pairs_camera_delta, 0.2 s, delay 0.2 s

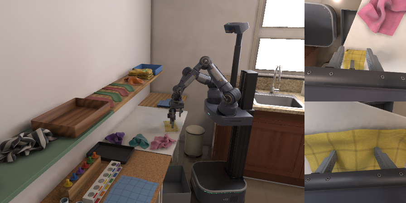R 188 224 2143, -1 94 33, 7 33 -94, 85. L 203 118 1881, -2 94 33, -100 0 -7, 49. Base. Camera 1670, 1 -94 -33

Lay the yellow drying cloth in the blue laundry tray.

R: position x=+0 y=+2 z=+0 grip=-5 | base forward=+0 left=+0 turn_left=+0.0
